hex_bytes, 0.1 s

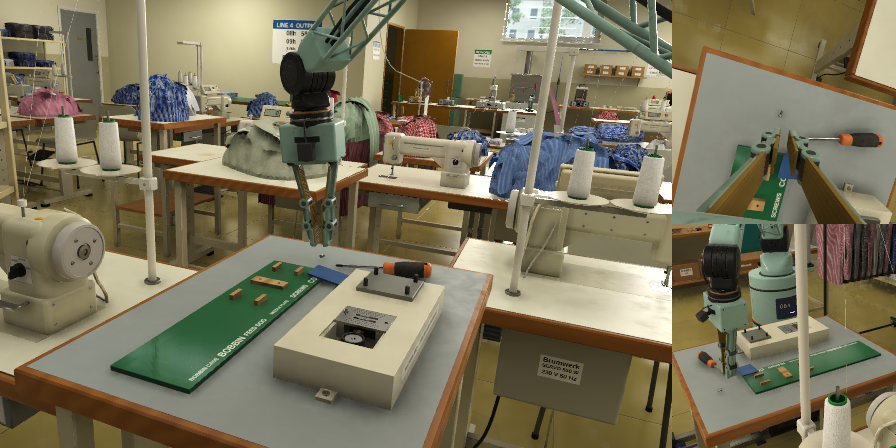R -15 350 1119, 12 99 -2, 96 -12 -25, 15. Base. Camera 417, 2 28 96, 100 -5 0

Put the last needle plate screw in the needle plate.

84B7DA83E84580B893E9E800800800
